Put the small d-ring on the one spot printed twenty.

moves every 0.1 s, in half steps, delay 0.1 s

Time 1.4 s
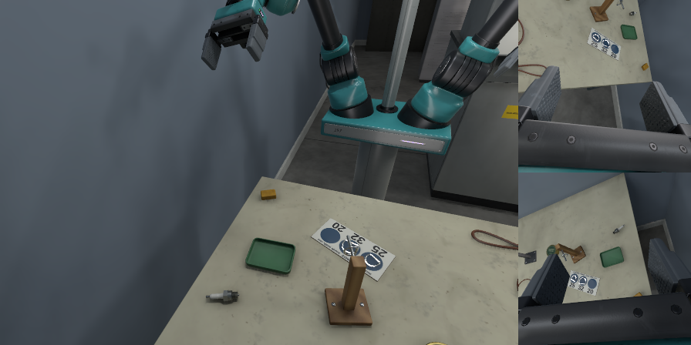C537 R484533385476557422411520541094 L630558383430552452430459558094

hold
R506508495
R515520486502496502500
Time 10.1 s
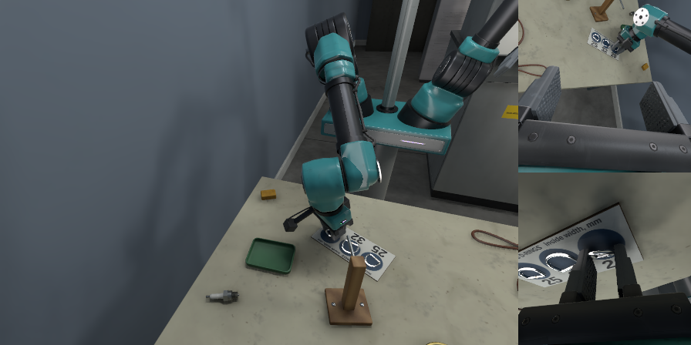C537 R538638364523596512454500589024 L630558383430552452430459558094

hold
hold
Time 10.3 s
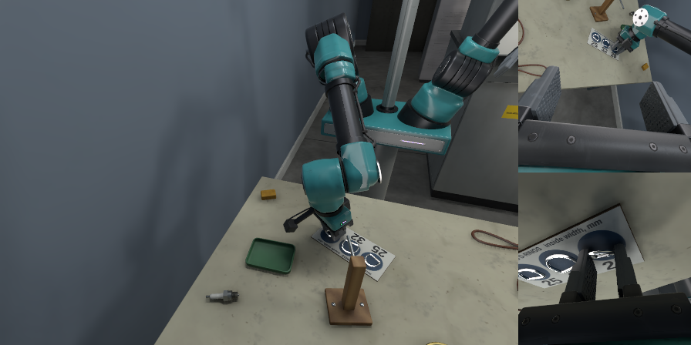C537 R538638364523596512454500589024 L630558383430552452430459558094

R500500500500500500511
hold
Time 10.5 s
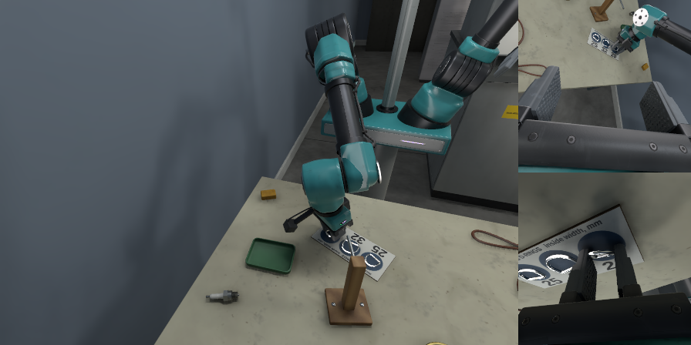C537 R538638364523596512454500589030 L630558383430552452430459558094

hold
hold
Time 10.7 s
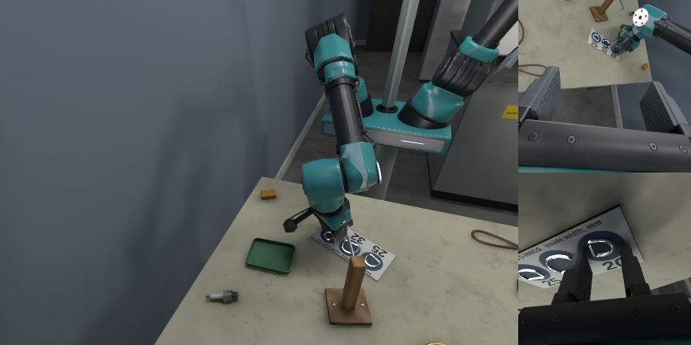C537 R538638364523596512454500589035 L630558383430552452430459558094

R502498500
R502486500
R502468502498500502507
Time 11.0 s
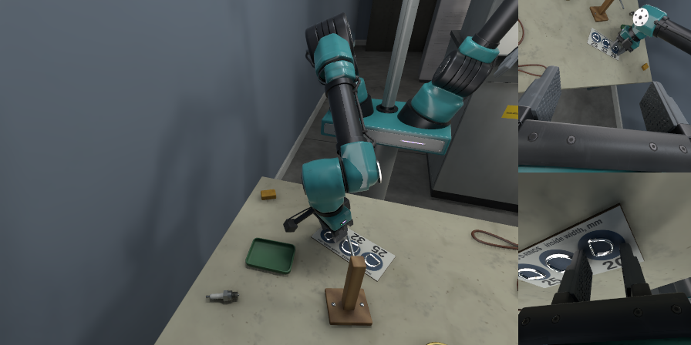C537 R538637364523596512454500589035 L630558383430552452430459558094

R504452502493500513500
R506442503488500523532
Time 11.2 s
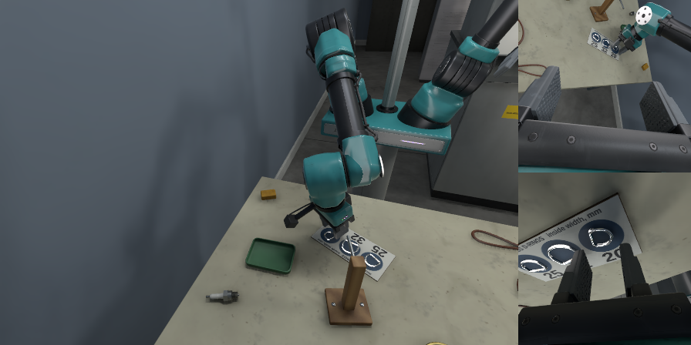C537 R539632364519598510454500589042 L630558383429552452430459558094

R511436507487500527500
R515432511485500530540
